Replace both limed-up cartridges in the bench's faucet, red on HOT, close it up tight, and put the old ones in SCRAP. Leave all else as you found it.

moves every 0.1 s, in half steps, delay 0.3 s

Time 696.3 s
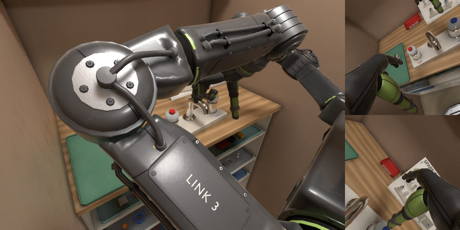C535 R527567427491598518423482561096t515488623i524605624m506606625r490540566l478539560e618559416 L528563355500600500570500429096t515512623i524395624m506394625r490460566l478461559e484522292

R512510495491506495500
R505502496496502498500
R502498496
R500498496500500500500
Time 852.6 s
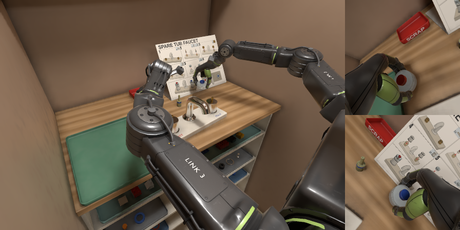C535 R536599470500600500424500564046t515516624i524577625m506576625r490540559l479540554e621555415 L475602418500600500563500423045t515484624i524423626m506423625r490460559l479460554e489557322

R518488395500506500500 L561482432500492500500
R514490397500506500500 L561492432500494500500r499499499e480478469
R513494404r499501499l500501499e526488489 L557496437500494500500e486478475
R512504428498504499500 L539506455
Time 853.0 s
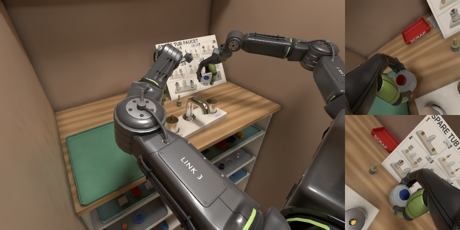C535 R539590453500600500427500568045t515516624i524577625m505576625r490541557l478541552e630548412 L483591410500600500567500426045t515484624i524423626m506423625r490459557l478459551e484550316

R508514454 L523514472498498499500
R502512479 L511514488
hold
hold
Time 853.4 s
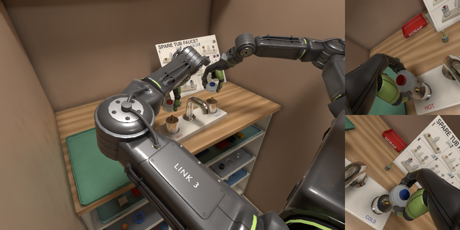C535 R543589433500600501430499571045t515516624i524577625m505576625r490542556l478542551e637547410 L495590397500600501570501429045t515484624i524423625m506423625r490458556l478458551e480546309

hold
hold
hold
R499500497 L500500496
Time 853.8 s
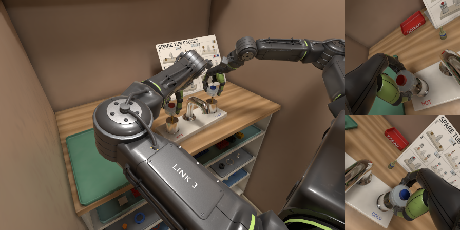C535 R543591431500600500430500571045t515516624i524577625m505576625r489542556l478542551e637547410 L497592396500600500570500429045t515484624i524423625m506423625r490458556l478458551e480547309

R500506496 L500504496
R502508496 L498508495
R502508496 L498508495
R500508496 L500508496
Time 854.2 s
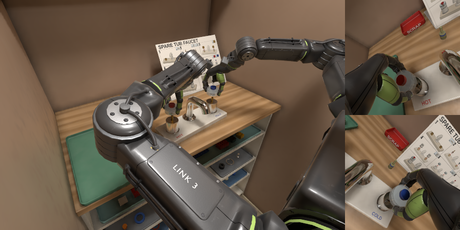C535 R543591431500600500430500571045t515516624i524577625m505576625r489542556l478542551e637547410 L497592396500600500570500429045t515484624i524423625m506423625r490458556l478458551e480547309

R499508497 L500508496
R499508497 L499508497
R499508497 L499510497
R499508497 L499512497
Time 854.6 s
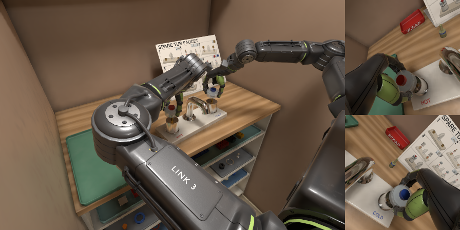C535 R543594431500600500430500571045t515516624i524577625m505576625r489542556l478542551e638548410 L497595396500600500570500429045t515484624i524423625m506423625r490458556l478458551e479548309

R500508496 L497510496
R500508496 L498508495
R499508497 L500508496t501468491r500499500
R499508497 L499510497
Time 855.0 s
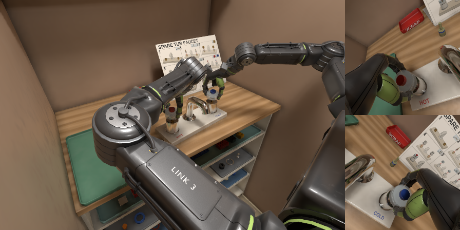C535 R543596431500600500430500571045t515516624i524577625m505576625r489542556l478542551e638549411 L497597396500600500570500429045t516484624i524423625m506424625r490458556l478458551e479549309

R500508496 L497510496
R499496497 L499498497
R499496497
L497498496
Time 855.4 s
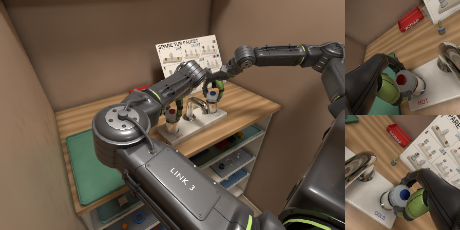C535 R543599431500600500430500571045t515516624i524577625m505576625r489542556l478542551e638550411 L497599396500600500570500429045t516484624i524423625m506424625r490457556l478458551e478551309

hold
hold
hold
hold
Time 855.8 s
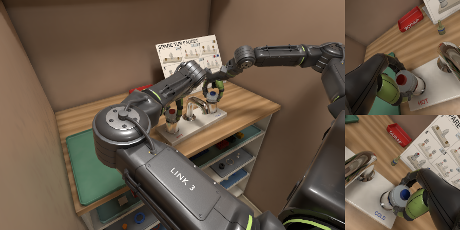C535 R543599431500600500430500571045t515516624i524577625m505576625r489542556l478542551e638550411 L497599396500600500570500429045t516484624i524423625m506424625r490457556l478458551e478551309

R500504496t503536489i498481496m501482494r500501500 L497506496t501463489i498519496m500518494
R500510496t504540487i498479495m501480494 L497512496t501459487i498521495m500519493
R500516496 L497518496
R498522495m500479493 L497524496t501458486m499520493
R498526495t505540486 L497528496
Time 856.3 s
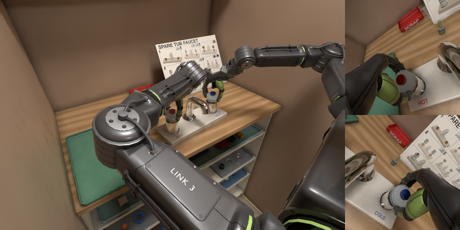C535 R543599431500600500430500571045t514517624i523577625m506576625r490543556l478542551e638550411 L497599396500600500570500429045t516484624i524424625m506424625r490457556l478458551e478551309

R499528497 L497530496t503459486
R499528497
hold
R498518495 L495520497
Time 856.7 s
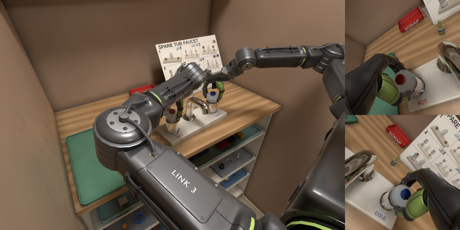C535 R543599431499600501430498572045t514517624i524577625m506576625r490543556l478542551e638551411 L497600396500600502570501429045t515484624i524424625m506424625r490457556l478458551e478552310

R498510495 L496510495
R497502496 L496504495
R498496495 L496498495
R498494495 L496496495
R498492495 L496494495
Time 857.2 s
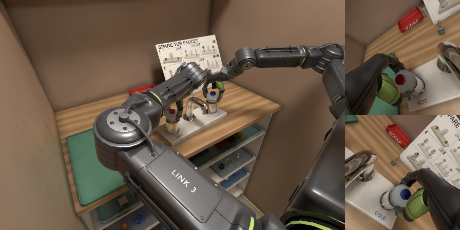C535 R543599431499600500430499572045t514517624i524577625m507576625r490543556l478542551e638551411 L497600396500600501570500429045t516484624i524424625m506424625r490457556l478458551e478552309

hold
hold
L500496496
hold
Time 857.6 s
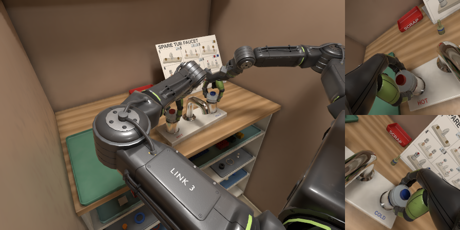C535 R543599431500600500430500571045t514517624i524576625m507576625r490543556l478542551e638551411 L497600396500600500570500429045t516484624i524424625m506424625r490457556l478458551e478551309

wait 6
R498492495500498500500t503530493i499485498m499485496 L498496495500498500500t502470492i498515497m500514496
Rt501509499i500496500m500495499 L496494495t500491499i499504499m500504499
Rt500499500i500501500m500501500 Lt500501500i500499500m500499500
R498488495t500497500i500503500m501503500 L497490496t500503500i500497500m500497500
R498476495t500494500i500505500m500505500 L498476495t500505500i500495500m500495500
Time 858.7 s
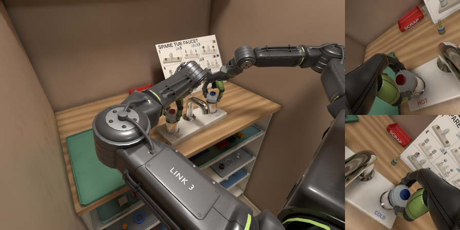C535 R543599431500600500430500571046t514516624i524577625m506576625r490543556l478542551e638551411 L497600396500600500571500429045t516484624i524424625m506424625r490457556l478458551e478551309

R496464498t501487499i499514499m500513499r500500503l500500503 L498464499502502501500t499512499i499486500m500486500r500500503l500501501
R490460511t501489500i499510500m500513499r500499504l501498505 L490462511t499510500m500490500r500501504l501502505
R479464523t501494500i500505500m500506500r501496505l501497506 L482466522t499505500i499494500m500494500r500502507l500502504
R471476530t500500501i500499500r500498505l500499503 L473476531t500499500i500501500r500501504
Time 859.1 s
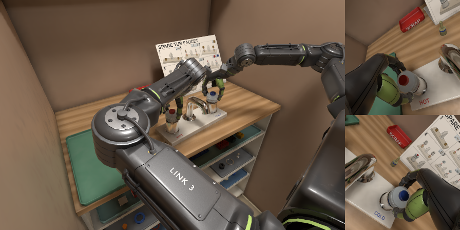C535 R543596431500600500429500571055t514512624i524581626m507581626r490543556l478542551e638550411 L496596396500600500571500429054t516489624i524419625m506420625r490457556l478458551e478550309

R466488532t500502500m500497500r500500504l500500502 L469488534r500500503l501502503
R476502521t500502500r500501503l500500502 L477504522500500500500r500500502l501501503
R488510510r500500502 L488512510r500500502
R497512501r500500502 L496512500r500500502
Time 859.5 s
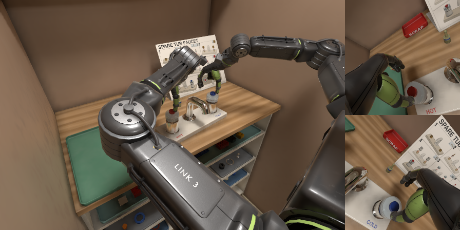C535 R538589436500600499429501571071t515504624i524589625m507590625r490540562l478540557e633548411 L492590401500600500570500429070t515496624i524411625m506411625r490459562l478461555e481548311

R501516498r500500502l501500501 L499512497r500500501l500500501
R500516500t500503500r500500501 L498514499t499498501r500501501
R500516500t501503501 L498512499r500501501l500499501
Rl500499501 L498512499500500500500
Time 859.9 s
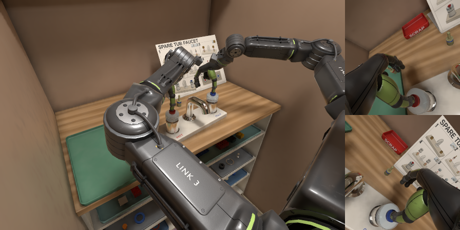C535 R535590439500600499429500571070t514503624i524588625m507588625r490541565l478540558e629548412 L489592404500600500570500429069t516496624i524411625m506411625r490459565l479462558e482550313

Rt502504501
R503512499t502505501 L499510497
R504502497t502506501 L498496499t499497500
R506486496504502502500e510490494 L496480503e506484501
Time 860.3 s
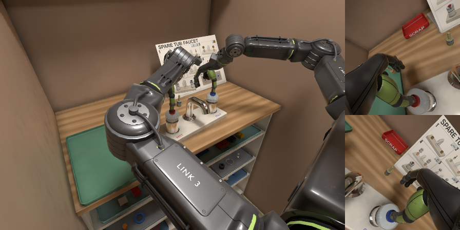C535 R535590439500600499429501571071t514503624i524588625m507588625r490541566l479539559e628548412 L489592404501600500570499429070t515496624i524411625m506411625r490460566l478461559e482551314

R516462495 L488456514
R527446491t500501500 L482442522t500501500
R530452490t499498499 L485450521
R522468491 L486468518
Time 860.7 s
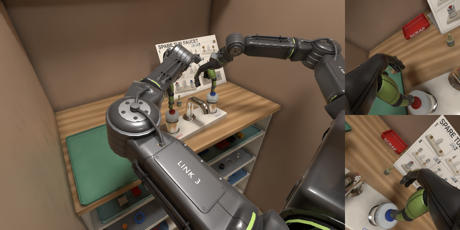C535 R536589439501600499430501571066t516507625i524588625m507588625r490541566l478539560e629547412 L488590405500600499570499429067t515494624i524411625m506411625r490460566l478461559e483549314

R510484494 L491484509
Rt500499500
Rt500499500
hold
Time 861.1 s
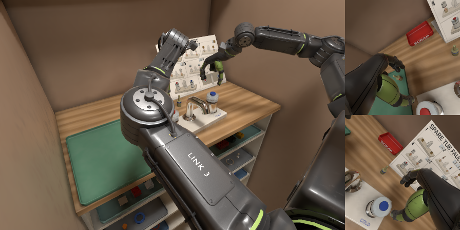C535 R541580438500600500430500571067t515506624i524588625m507588625r490541566l478539560e634545410 L485581410500600500570500429068t515495625i524411625m506411625r490460566l478461559e488546318

B501500501
B508498510
B520495527
R495502504 B533492544
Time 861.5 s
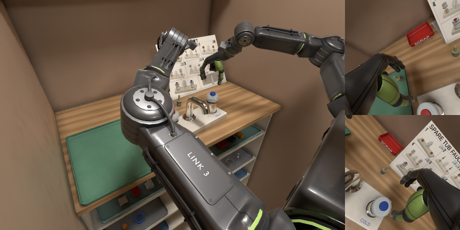C535 R541580438500600500430500571068t515505624i524588625m507588625r490541566l478539560e634545410 L484580410500600500570500429068t515495625i524411625m506411625r490460566l478461559e489546318

B542490555
B546489559
B545489557
L502494492 B537491549
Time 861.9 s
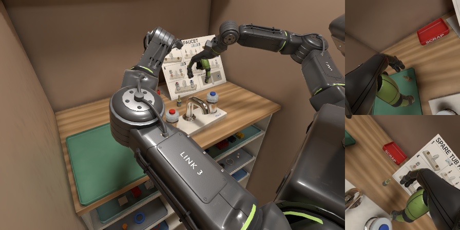C535 R523580442499600500423499564068t515505624i524588625m507588625r490541566l478539560e621545421 L468580409499600500577501436068t515495625i524411625m506411625r490460566l478461559e483546318

B525494534
B510498515
hold
hold
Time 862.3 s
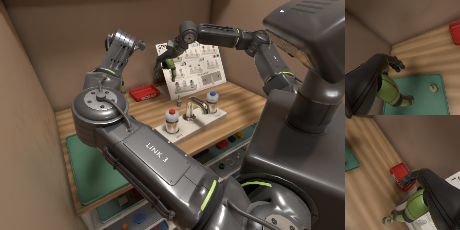C535 R487581447500600500414501551068t515505624i524588625m507588625r490541566l478539560e588545442 L439581405500600500586500449068t515495625i524411625m506411625r490460566l478461559e469546316

hold
hold
hold
hold
